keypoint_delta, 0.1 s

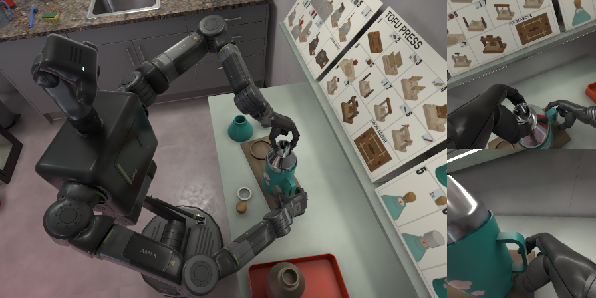R 190 955 454, -12 71 70, 98 0 17, 41, tips 15 19 124, 24 75 125, 6 75 125, -10 40 67, -22 39 60. L 157 752 531, 7 95 -30, -98 0 -22, 36, tips 15 -20 124, 24 -70 125, 6 -72 125, -10 -42 56, -22 -42 51. Base. Camera 1849, -5 82 58, 100 7 0

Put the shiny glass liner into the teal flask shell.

R500499500495501499504501501t500500500i500500500m500500500r500500500l500500500 L499514500515501504487501497t504462486i497519494m499519493r500500500l501501501 B500500500
